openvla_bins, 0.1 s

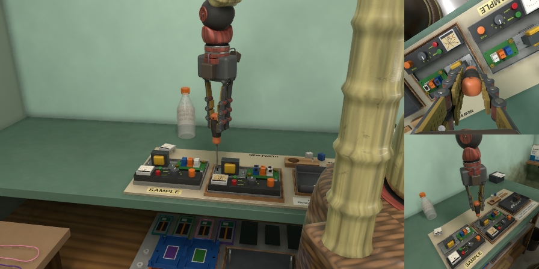R 40 -33 946, 2 93 37, -80 -21 57, 26. Base. Camera 1375, -1 -93 -37

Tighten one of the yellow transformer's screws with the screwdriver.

128 128 128 129 165 143 32 128 128 128
